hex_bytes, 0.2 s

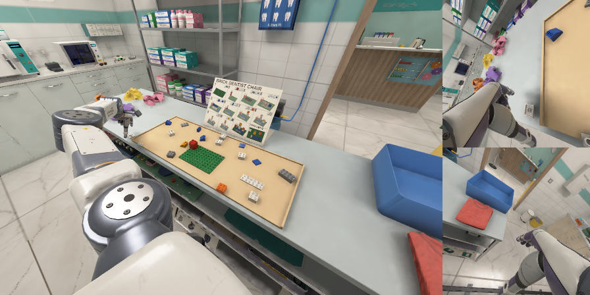R 537 212 -280, 0 100 0, 78 0 62, 96, tips 15 -12 123, 21 106 124, 4 106 125, -13 107 122, -28 104 102. L -532 466 732, -28 96 -3, 10 0 -99, 68, tips 22 8 124, 15 -106 124, 6 -44 75, -10 -40 71, -22 -39 61. Base. Head 52 39. Camera 519, 0 63 78, 100 0 0

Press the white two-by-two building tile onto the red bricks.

8008008008008008000008008008008008008008008008008008008008008008008027F280B8237E286C6A27B372C80F80388B8198008008007FF7FC7CA800800800800800800800800
